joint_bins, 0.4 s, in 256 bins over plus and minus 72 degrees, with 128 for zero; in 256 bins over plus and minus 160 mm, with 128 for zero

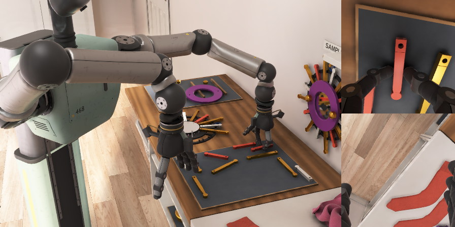R joints 126 20 -115 109 -68 28 87, 479 -74 269, 0 0 -100, 0 100 0, 126, tips 0 -75 145, 23 74 147, 0 74 147, -23 74 147. L joints 76 76 -95 76 -71 1 -124, 450 600 26, 0 1 -100, 82 -57 0, 13, tips 0 16 145, 23 -103 129, 0 -14 147, -23 -101 131. Torso joints 705. Base. Camera 1048 -889 939, -52 74 -43, 83 56 -4

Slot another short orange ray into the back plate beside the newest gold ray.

128 128 128 128 128 128 128 255 128 128 128 128 128 128 128 128 128 128 128 128 128 128 128 128 128 128 128 0 128 124 126 128 131 131 128 135 124 128 131 130 128 128 128 128
